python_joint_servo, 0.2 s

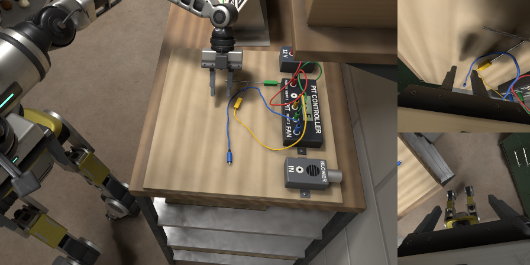R joints 137 34 -97 106 -47 98 -107, 324 -106 1194, 0 0 -100, 0 -100 0, 110. L joints 30 86 -39 94 116 -69 109, 406 404 920, 19 -49 -85, 93 36 0, 34. Torso joints 408. Base. Camera 667 -175 1667, -28 48 -83, 89 45 -4
right.servo_j([2.399, 0.596, -1.701, 1.858, -0.820, 1.706, -1.872])
right.gripper.move(0.110)
left.servo_j([0.531, 1.498, -0.680, 1.635, 2.025, -1.197, 1.911])
left.gripper.move(0.034)
torso.move(0.408)
base.move(0.000, 0.000, 0.000)

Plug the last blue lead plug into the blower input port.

left.servo_j([0.566, 1.514, -0.650, 1.653, 2.031, -1.251, 1.950])
